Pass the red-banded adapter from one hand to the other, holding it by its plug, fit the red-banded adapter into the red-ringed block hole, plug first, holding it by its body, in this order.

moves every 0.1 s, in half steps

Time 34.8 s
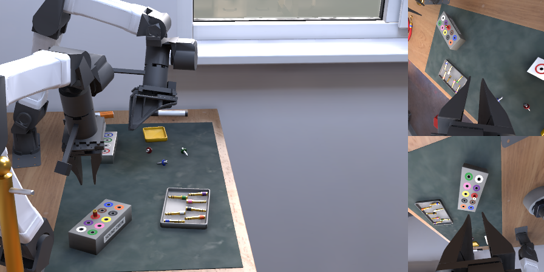C526 R444664533500596527400500500024 L459662594494583444473552581022

done
